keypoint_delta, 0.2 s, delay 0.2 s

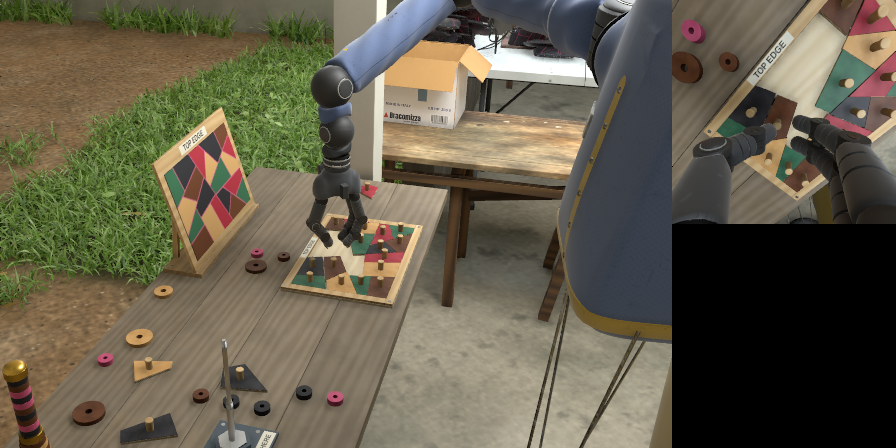R 0 882 1552, 0 100 0, 91 0 41, 19, tips 0 -21 176, 15 20 178, -15 20 178. Base. Camera 966, 0 48 88, 100 0 0

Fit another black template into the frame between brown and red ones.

R434499401491500517506500483t500500500i500500500m500499500 B500500500
